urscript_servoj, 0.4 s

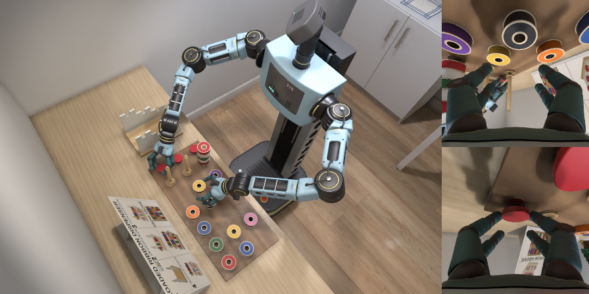R joints 71 36 -94 74 68 -31 -75, 653 -137 46, 55 34 -76, -53 85 0, 40, tips 19 -28 131, 19 29 131, -19 28 131, -19 -28 131. L joints 90 45 -113 97 -92 27 87, 560 90 99, 38 -52 -77, 81 58 0, 72, tips 19 44 131, 19 -44 131, -19 -44 131, -19 44 131. Torso joints 691. Base. Camera 860 524 1333, -33 -40 -86, -81 59 4
servoj([1.2369, 0.6334, -1.6446, 1.2937, 1.1936, -0.5474, -1.3004]) # right
rq_move(163) # right
set_thumb([0.019, -0.028, 0.131]) # right
set_index([0.019, 0.029, 0.131]) # right
set_middle([-0.019, 0.028, 0.131]) # right
set_ring([-0.019, -0.028, 0.131]) # right
servoj([1.5653, 0.7851, -1.9663, 1.6963, -1.6002, 0.4739, 1.5208]) # left
rq_move(89) # left
set_thumb([0.019, 0.044, 0.131]) # left
set_index([0.019, -0.044, 0.131]) # left
set_middle([-0.019, -0.044, 0.131]) # left
set_ring([-0.019, 0.044, 0.131]) # left
set_torso([0.691])
set_base([0.000, 0.000, 0.0000])

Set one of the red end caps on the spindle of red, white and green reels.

servoj([1.2360, 0.6331, -1.6449, 1.2937, 1.1924, -0.5466, -1.2993]) # right
rq_move(204) # right
set_thumb([0.019, -0.010, 0.126]) # right
set_index([0.019, 0.003, 0.123]) # right
set_middle([-0.019, 0.004, 0.123]) # right
set_ring([-0.019, -0.004, 0.123]) # right
rq_move(90) # left
set_index([0.019, -0.045, 0.132]) # left
set_base([0.000, 0.000, 0.0001])
